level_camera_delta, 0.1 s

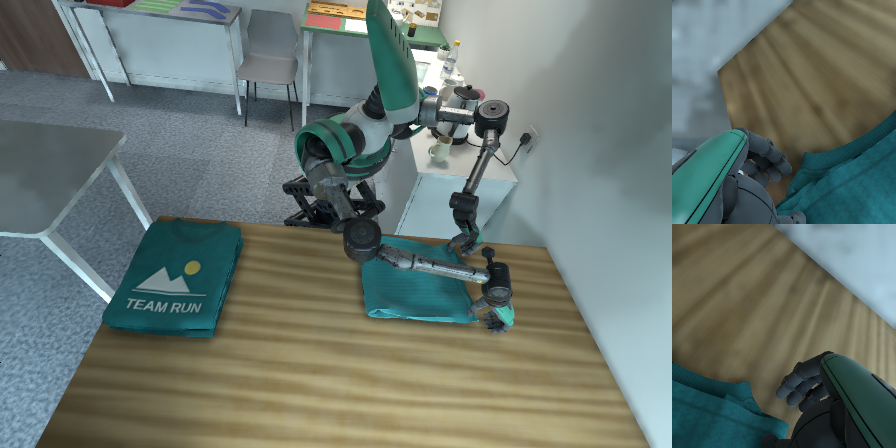R 497 792 361, -22 97 2, 97 22 -11, 38, tips 15 20 124, 21 73 125, 4 74 125, -12 74 122, -28 76 109. L 491 793 588, -19 98 0, -98 -19 1, 40, tips 15 -20 124, 21 -74 126, 4 -74 125, -12 -75 122, -28 -77 110. Base. Camera 829, 8 76 64, 99 -10 0

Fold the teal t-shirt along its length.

R502508501500500501499t500500500i500500500m500499500r500500500l500500500 L503508500499500502501t500500500i500501500m500501500r500500500l500500500 B500500500
